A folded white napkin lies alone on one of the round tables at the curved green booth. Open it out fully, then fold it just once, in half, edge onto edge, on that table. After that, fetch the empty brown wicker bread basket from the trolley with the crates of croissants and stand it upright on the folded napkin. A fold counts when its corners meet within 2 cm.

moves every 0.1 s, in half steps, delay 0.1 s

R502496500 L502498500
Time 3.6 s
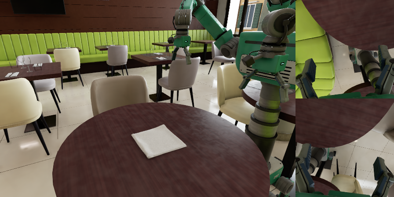C523 R541544481500600500455500589116e572467558 L591553382500600500454500589116e664457366

B504498499
B515493498
B530486496
B543480494
B551476492
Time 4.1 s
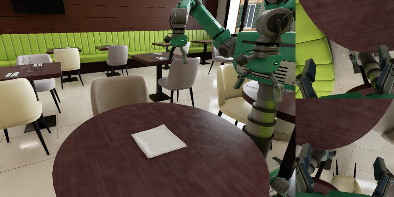C523 R531544481500600501456499590116e561467558 L580553382500600500455500589116e651457365

R496502508 L496496508 B553475492
B549477492
B540481494
B528488496
hold
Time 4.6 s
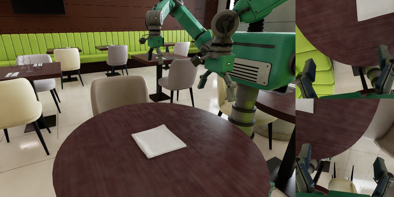C523 R504545486501600500458501591116e538467560 L551553385501600500458501591116e624457365

hold
hold
hold
hold
hold
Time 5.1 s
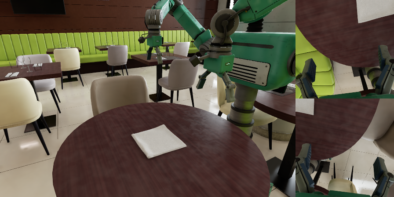C523 R506544484500600500458500591116e538467559 L552553383500600500458500591116e624457364

hold
hold
hold
hold
hold
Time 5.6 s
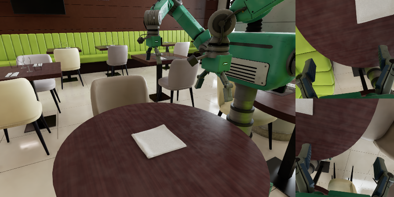C523 R505544485500600500458500591116e538467560 L551553384500600500458500591116e623457365

R515518462500490500460 L510512486500530500460
R527540424500478500460 L516524474500560500460
R533554400502472500460e463510405 L519534462502576500460
R531552400500472500500 L519534462502578500500
R533552404498474500460 L521532466500576500500
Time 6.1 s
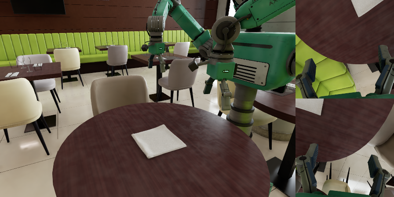C523 R510554468501600501443500582076e532468543 L554559378500600501504499600104e625463354

R533552408498474502460 L520530470498576500460e505542444
R531552408498472502460 L520530470500576500460
R529552406498472500460e477538404 L518532468500576500460
R529552406498472500460e481544404 L518532468500576500460
R531552408498474500482e487548404 L518532470500576500460
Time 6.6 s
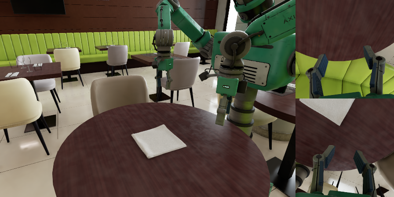C523 R518569443500600501425500567027e527475518 L558568369501600500566500575061e627473340

R531552408498472500500e493550404 L520532470500576500465
R531552408498472500500e497554406 L518530470500576502500
R529552408498472502500e501560406 L518530470500578500500
R529552410498474502500 L518532470500578500500
R527552416498472500500 L518530472500582500500
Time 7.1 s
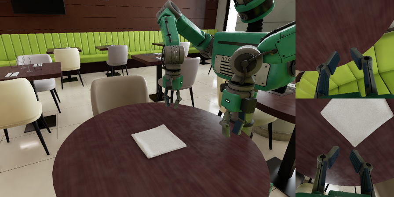C523 R525583419500600501411500547025e527489494 L563577361501600500599499516026e632484330

R525554422498470500500 L516528476500584500500
R521562432498478502500 L514528480500564500500
R515574444498486502500 L510530482498538500500e506532480
R510590468e505580452 L508530490498518500500e498526486
R502596488 L504528498
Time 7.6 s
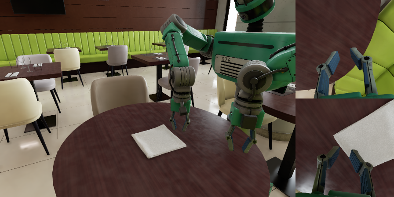C523 R531601402500600501405500531025e531506477 L566586355501600500595499469026e634492325

R498566502 L500516504
hold
hold
hold
hold
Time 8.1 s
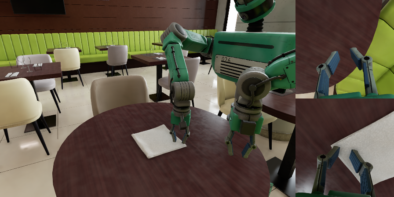C523 R530610402500600500405500531025e531511475 L566588355501600500595499469026e633493325

hold
R500496504
R500494506 L502494504
hold
hold
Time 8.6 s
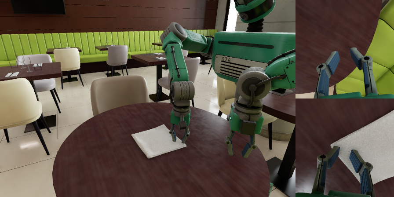C523 R530610402500600500405500531025e530511475 L566588355501600500595499469026e633492325

hold
R504508496
R504520492
R504522494
R502514500
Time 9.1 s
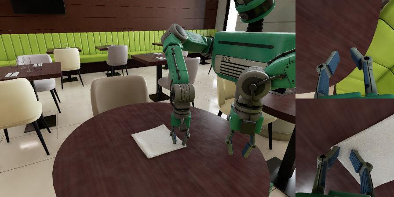C523 R531613401500600501405500531025e531514473 L566588355501600500595499469026e633492325

R502508502
R502510502
R502512502
hold
hold
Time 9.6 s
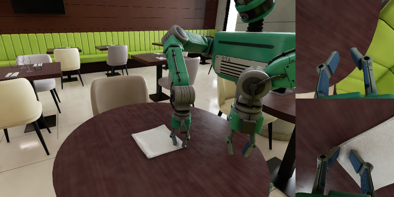C523 R530614400499600500405499531024e531514473 L566588355501600500595499469026e633492325

R502504504
R502498504
hold
R502498504
hold
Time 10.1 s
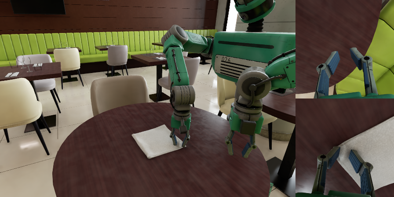C523 R531614400500600500405499531025e532514473 L566588355501600500595499469026e633493325

hold
R502498504500500500490
R502498504500500500490
R502500504500500500490
R500500502500500500490
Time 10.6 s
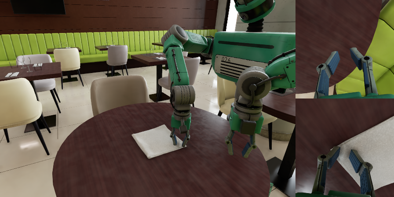C523 R531614400500600500405500531015e531514473 L566588355501600500595499469026e633492325

R500498502500500500492
R500498504500500500492
R502498504
R502498504498500500495
hold
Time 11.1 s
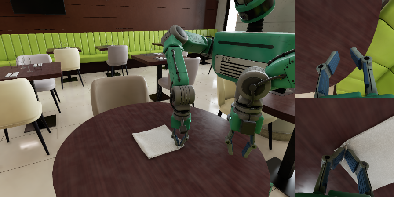C523 R531614401500600500405500531005e531514473 L566588355501600500595499469026e633492325

R500498502
hold
hold
hold
hold
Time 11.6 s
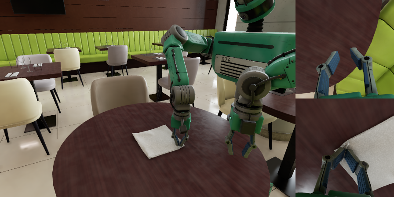C523 R531614400500600500405500531003e531514473 L566588355501600500595499469026e633492325

R490472506
R478448510e490482514 L500496504
R468434512e486476524 L496496510
R468438518502502500500e486480524 L488498518
R458444525500510500500 L471504540
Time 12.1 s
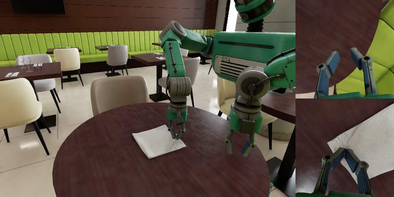C523 R525603403500600500405500531003e529508478 L565588357501600500595499469026e632492326

R450454533500520500500 L451508563
R445464539500524500500 L439512579
R443470539500524500500 L437512583e411508543
R447476537500524500500 L439516581e415518543
R449486535500524500500 L441524579
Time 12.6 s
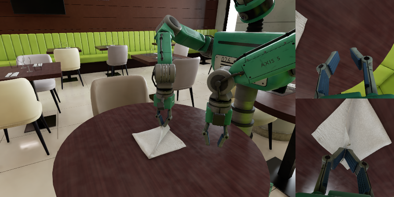C523 R511594411500600500413500549003e524502487 L550592375501600499595499469026e610492336

R450498533502522500500 L441536575
R450508531500520500500 L443544573
R452514529500520500500 L445548571
R452514529500522502500 L447550571e431550551
R454514529500522502500 L447550571
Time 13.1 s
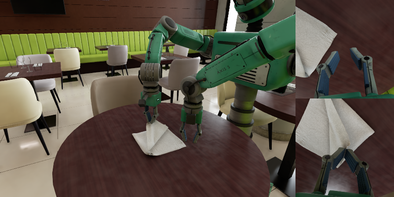C523 R498596418500600500424500565003e521504492 L535603393501600500595499469026e590500351

R458514527500520500500 L451546565
R472508518 L467528542
hold
hold
R504496500500500502500
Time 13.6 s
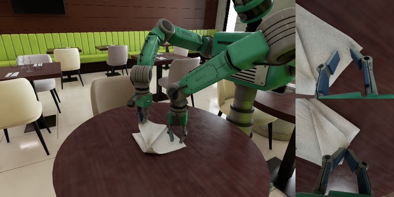C523 R492599422500600500430500571003e519506493 L528610402501600500595499469026e582506359

hold
hold
hold
hold
R504496500
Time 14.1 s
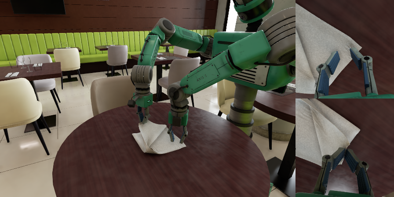C523 R492599422500600500430500571003e519506493 L528610402501600500595499469026e582506359

R506496500
hold
hold
hold
L504508500
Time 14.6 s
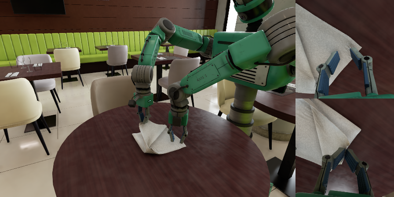C523 R493599422500600500430500571003e520505493 L528610402501600500595499469026e582506359

L506516500
L506520502
L502514502
L502506502
hold
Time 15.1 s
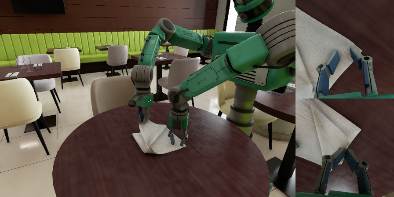C523 R493599422500600500430500571003e520505493 L529614402501600500595499469026e581508360

hold
hold
L502500500
L502498500
hold
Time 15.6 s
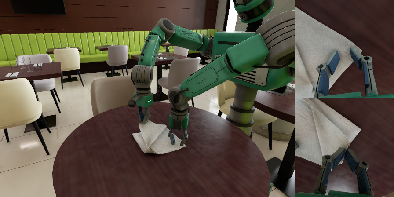C523 R493599422500600500430500571003e520506493 L529614402501600500595499469026e581508359

hold
L502500502500500502490
L502500502500500502490
L502498500500500500490
hold
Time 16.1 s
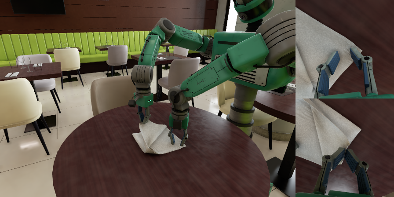C523 R493599422500600500430500571003e520505493 L529614402500600500595500469019e582508359

L502500502500500500490
L502498502500500500492
L502498502500500500492
L500498500500500500492
L500498502500500502495
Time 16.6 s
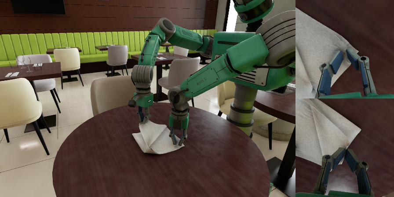C523 R493599422500600500430500571003e520505493 L529614402501600500595499469006e581508359

L502498502
hold
hold
hold
hold
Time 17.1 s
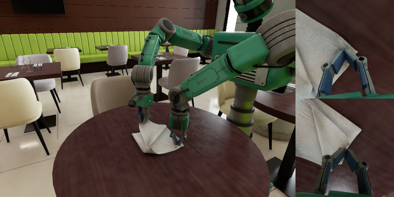C523 R493599422500600500430500571003e520505493 L529614402500600500595500469001e582508359

hold
hold
hold
hold
hold
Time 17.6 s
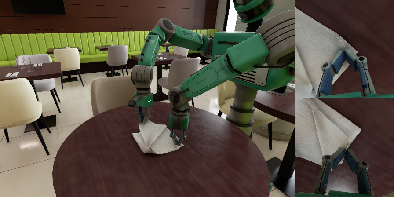C523 R493599422500600500430500571003e520505493 L529614402500600500595500469001e582508359

hold
hold
hold
hold
hold
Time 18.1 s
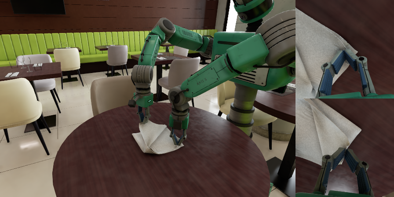C523 R493599422500600500430500571003e520505493 L529614402500600500595500469001e582508359

hold
hold
hold
hold
hold
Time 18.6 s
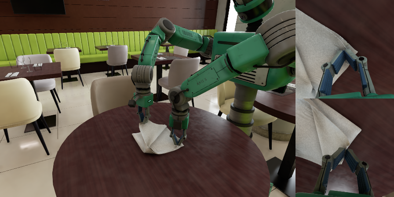C523 R493599422500600500430500571003e520505493 L529614402500600500595500469001e582508359

hold
hold
hold
hold
hold
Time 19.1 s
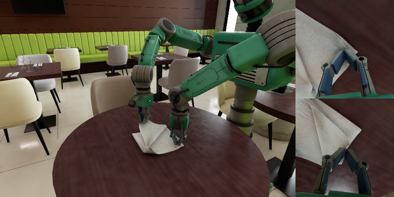C523 R493599422500600500430500571003e520505493 L529614402500600500595500469001e582508359

hold
hold
hold
hold
hold
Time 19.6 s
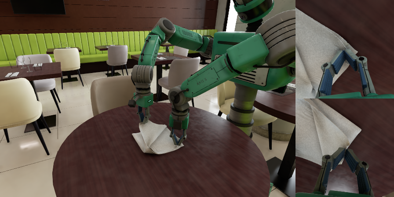C523 R493599422500600500430500571003e520505493 L529614402500600500595500469001e582508359

hold
hold
hold
hold
hold
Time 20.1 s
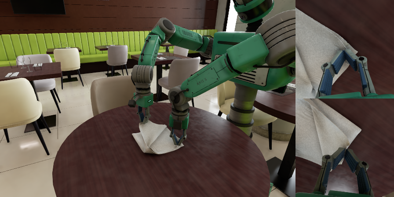C523 R493599422500600500430500571003e520505493 L529614402500600500595500469001e582508359

hold
hold
hold
hold
hold
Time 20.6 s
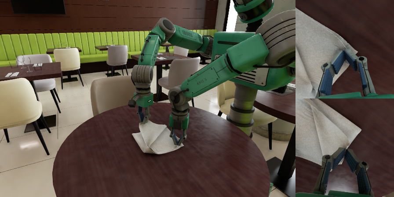C523 R493599422500600500430500571003e520505493 L529614402500600500595500469001e582508359

hold
hold
hold
L502490500500500500526
L502484500
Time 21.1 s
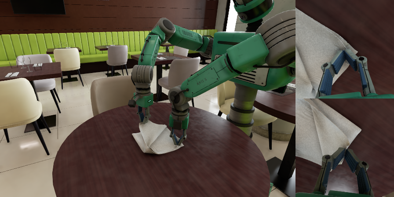C523 R493599422500600500430500571003e520505493 L529614402500600500595500469001e582507359

hold
hold
L500500502
L500504502e496516498
L502506502e496518496
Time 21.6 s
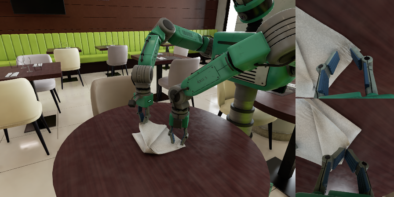C523 R493599422500600500430500571003e520505493 L529613402500600500595500469027e582507359

Re496512500 L502506500
hold
hold
hold
L502500502500500500490
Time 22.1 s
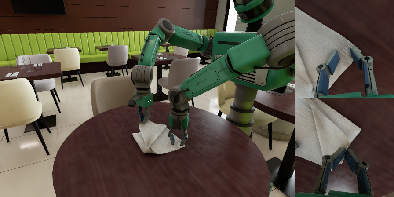C523 R493599422500600500430500571003e519506494 L529614402500600500595500469027e582508359

L502500502500500500490
L502500502500500500490
L502500500500500500490
L502498500500500500491
L502500502500500500491
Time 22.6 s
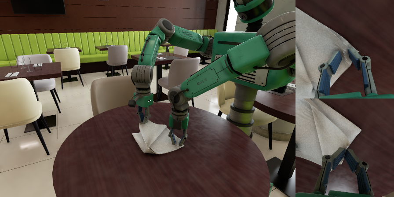C523 R493599422500600500430500571003e519506494 L529614402500600500595500469017e582509359

L502500502500500500491
L502498502500500500492
L502498500
hold
hold
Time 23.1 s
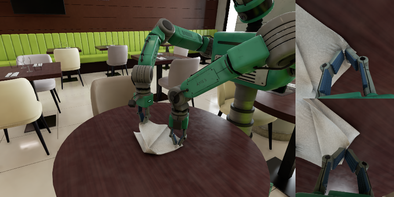C523 R493599422500600500430500571003e519506494 L529614402501600500595500469006e582509359

L502498502500500500495
hold
hold
hold
hold
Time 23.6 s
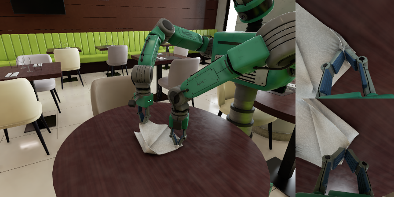C523 R493599422500600500430500571003e519506494 L529614402501600500595499469003e582509359

L498480502
L492460504
L490448504
L490454504
L494470504
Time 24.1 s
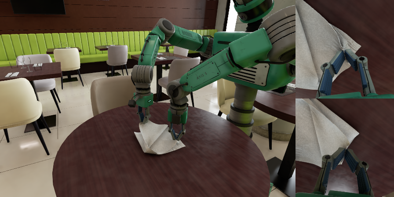C523 R493599422500600500430500571003e519506494 L527606402501600500595499469003e583504359

hold
hold
hold
hold
hold
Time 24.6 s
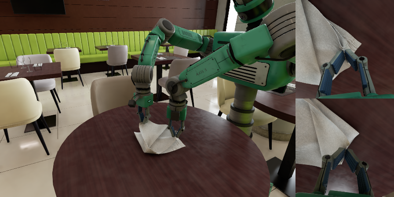C523 R493599422500600500430500571003e519506494 L527605403501600500595499469003e583504359

R502496510 L478488492
R502494516 L452482483
R500492518 L438486479e484534508
R500492516 L442498479e480540512
L448508479e480542514
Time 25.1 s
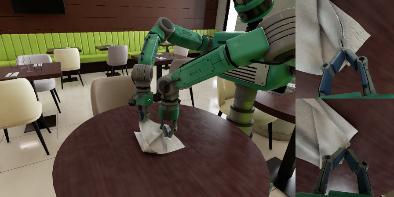C523 R493598425500600500430500571003e519504496 L516603399501600500595499469003e580509361

R502496506 L452516483e478546518
R502498504 L454524485
L458526487
L476516490
hold
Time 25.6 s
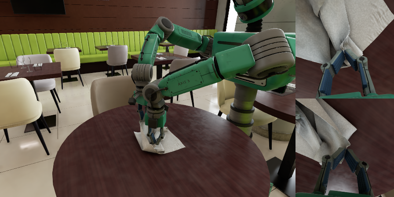C523 R492598425500600500430500571003e518504497 L504609395501600500595499469003e576518366

L502496500
hold
hold
L502496502500500500527
hold
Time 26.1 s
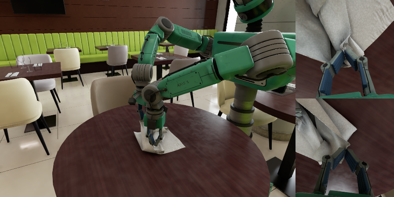C523 R493598425500600500430500571003e518504497 L504609395501600500595499469003e576518366

hold
hold
hold
hold
hold
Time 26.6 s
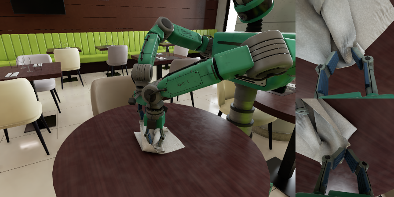C523 R493598425500600500430500571003e518504497 L504608395501600500595499469030e576518366

hold
hold
hold
L506476500500496500500
L512440500500492500500
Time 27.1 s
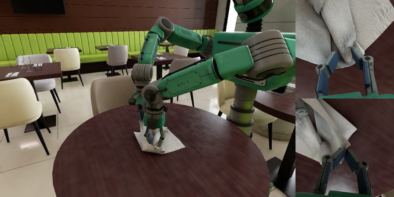C523 R493598425500600500430500571003e518504497 L505607395501600500595499470030e576517365

L518426500500468502500
L524448500500430500500e514458494
L526478500500402500500e510468500
L528490500500392500500e506472504
L532490502500392500500e508468506
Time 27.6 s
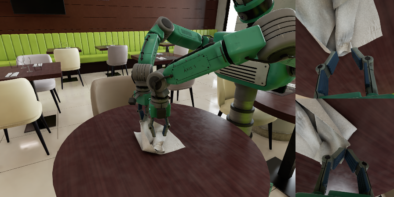C523 R493598425500600500430500571003e518504497 L510597394500600500595500530030e580504364

L534490501500392498500e508466510
L534494501500390498500e506466516
L532498504500390500500e504466520
L532500508500390500500e504468524
L530500510500392500500
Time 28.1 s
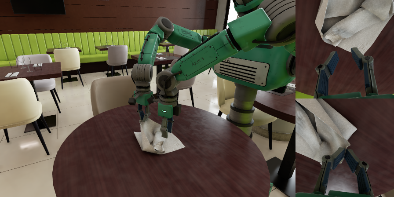C523 R493598425500600500430500571003e518504497 L518596395500600500529500596030e583493368

L530504512500392500500
L528506512500390500500
L528510514500390500500
L526512516500392500500e493484546
L526512516500392500500
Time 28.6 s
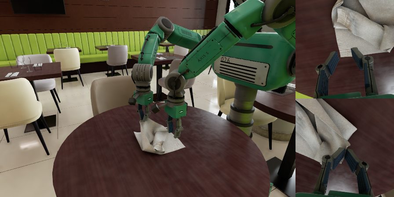C523 R493598425500600500430500571003e518504497 L525599398499600500438500578030e583485380

L526512516500390500500
L522508512500414500500
L512502508500456500500
hold
hold
